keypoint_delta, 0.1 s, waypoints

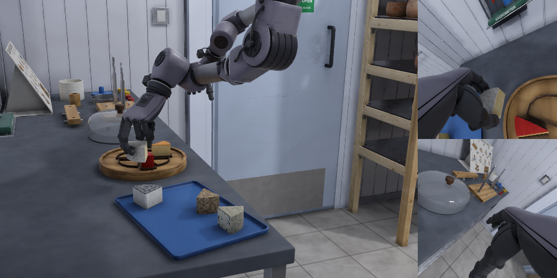R -25 317 1584, 0 100 0, -56 0 83, 96, tips 15 -12 123, 26 105 124, 5 106 125, -16 106 122, -40 102 103. L -177 367 1155, 0 100 1, 66 -1 75, 47, tips 15 -15 124, 23 -77 125, 5 -77 125, -12 -43 55, -28 -40 51. Base. Camera 466, 0 29 96, 100 0 0

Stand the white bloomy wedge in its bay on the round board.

R500501500499500499500500499 L468499578489500489512499507t501489498i499507499m500505499r500501501l500501501 B500500500
